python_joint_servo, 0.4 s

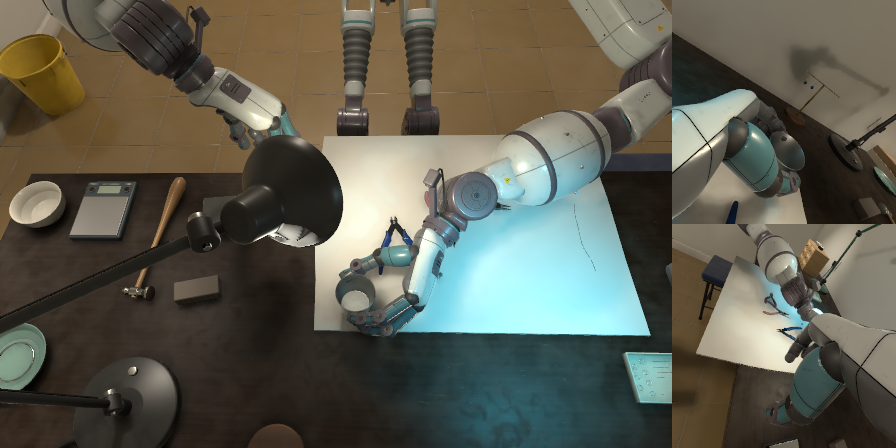R joints 119 76 -79 123 107 -59 -26, 600 -250 138, 0 3 -100, 36 93 3, 49, tips 21 10 153, 21 105 154, 8 54 93. L joints 100 37 -82 101 7 -27 142, 843 -93 51, 19 -92 -36, -98 -20 0, 54, tips 22 -20 153, 30 -94 154, 6 -95 153. Torso joints 276. Camera 1100 -86 741, -50 -5 -87, -3 100 -5
right.servo_j([2.082, 1.326, -1.376, 2.144, 1.870, -1.035, -0.452])
right.gripper.move(0.049)
right.move_thumb(0.021, 0.010, 0.153)
right.move_index(0.021, 0.105, 0.154)
right.move_middle(0.008, 0.054, 0.093)
left.servo_j([1.737, 0.649, -1.431, 1.771, 0.123, -0.466, 2.480])
left.gripper.move(0.054)
left.move_thumb(0.022, -0.020, 0.153)
left.move_index(0.030, -0.094, 0.154)
left.move_middle(0.006, -0.095, 0.153)
torso.move(0.276)

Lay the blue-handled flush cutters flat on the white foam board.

left.servo_j([1.719, 0.645, -1.423, 1.762, 0.111, -0.460, 2.477])
left.gripper.move(0.039)
left.move_thumb(0.022, -0.029, 0.152)
left.move_index(0.030, -0.086, 0.153)
left.move_middle(0.006, -0.093, 0.153)
